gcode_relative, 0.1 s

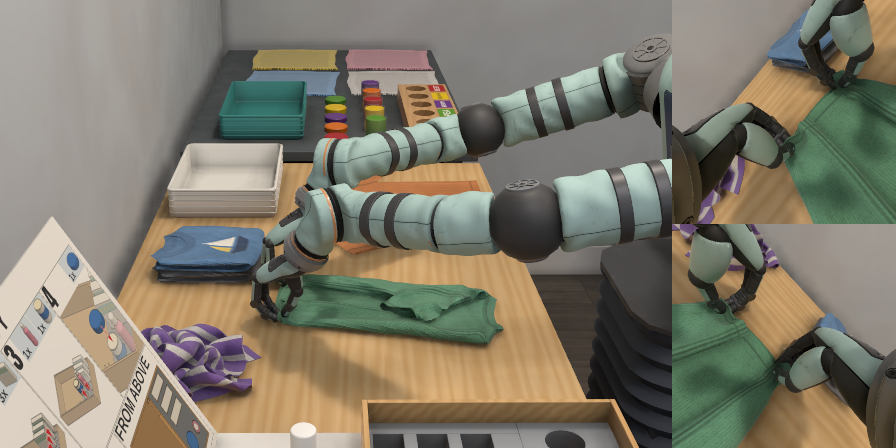R 687 -88 13, -9 11 -99, 99 14 -7, 0, tips 13 37 100, 17 48 103, 3 48 102. L 691 21 12, -10 -10 -99, -97 24 7, 0, tips 13 -37 101, 16 -48 103, 3 -49 103. Base. Camera 610 1195 662, 0 -92 -40, -100 0 0

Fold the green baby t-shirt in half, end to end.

T1 G91 G1 X-1.0 Y0.0 Z0.3
T1 M100 (thumb) 0.2 1.1 -0.1
T1 M100 (index) -0.2 -1.2 -0.4
T2 G91 G1 X-0.7 Y0.2 Z0.1
T2 M100 (middle) 0.4 1.4 0.2
